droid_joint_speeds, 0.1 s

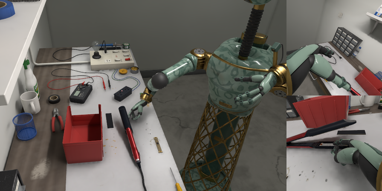R joints 81 17 -40 115 -30 99 100, 308 -341 11, 53 56 -63, 59 -78 -20, 0, tips 28 65 79, 32 96 99, 4 34 53. L joints 149 58 74 123 95 49 -55, 380 64 415, 23 -88 -43, -94 -32 15, 81, tips 13 10 103, 18 -89 104, 3 -89 105. Torso joints 660. Camera 1100 151 839, -70 -42 -58, -55 84 5

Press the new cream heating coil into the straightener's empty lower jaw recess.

[0.00, 0.00, 0.00, 0.00, 0.00, 0.00, 0.00, 1.00, 0.000, 0.000, 0.000, -0.011, -0.022, 0.013, 0.000, 0.000, 0.000, 0.00, 0.00, 0.00, 0.00, 0.00, 0.00, 0.00, 0.00, 0.000, 0.000, 0.000, 0.000, 0.000, 0.000, 0.000, 0.000, 0.000, 0.000]
